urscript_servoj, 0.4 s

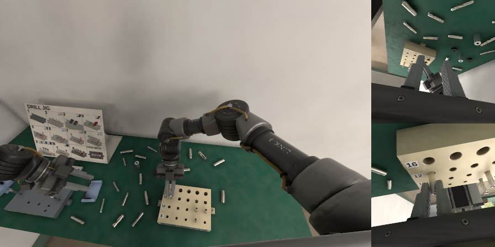R joints 75 -8 -112 71 -68 34 -3, 334 43 79, -65 8 -76, -12 -99 0, 11. L joints 87 80 -103 127 -53 15 -133, 350 330 209, 0 -58 -82, 100 0 0, 30. Torso joints 849. Base. Camera 130 -6 725, 68 -5 -73, -8 -100 0
servoj([1.3176, -0.1388, -1.9633, 1.2447, -1.1878, 0.5849, -0.0464]) # right
rq_move(231) # right
servoj([1.5193, 1.4032, -1.7947, 2.2206, -0.9176, 0.2608, -2.3219]) # left
rq_move(186) # left
set_torso([0.849])
set_base([0.000, 0.000, 0.0000])

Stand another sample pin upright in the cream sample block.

servoj([1.3110, -0.1434, -1.9709, 1.2305, -1.1838, 0.5858, -0.0544]) # right
rq_move(255) # right
set_base([0.000, 0.000, -0.0001])
